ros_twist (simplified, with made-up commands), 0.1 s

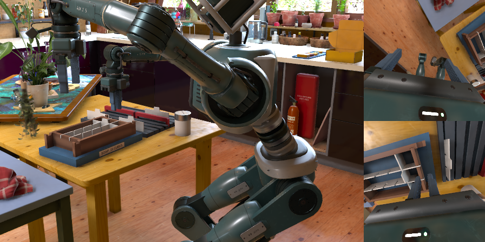R 448 -316 129, 0 0 -100, -58 -82 0, 18. L 482 195 330, 0 0 -100, 0 -100 0, 110. Base. Camera 184 1298 564, 0 -96 -29, -100 0 0

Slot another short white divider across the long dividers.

right_twist: {linear: {x: -0.111, y: -0.155, z: -0.021}, angular: {x: 0.00, y: -0.01, z: 0.04}}
right_gripper: {position: 0.018}
left_twist: {linear: {x: 0.000, y: 0.000, z: 0.000}, angular: {x: 0.00, y: 0.00, z: 0.00}}
left_gripper: {position: 0.110}
cmd_vel: {linear: {x: 0.000, y: 0.000}, angular: {z: 0.00}}
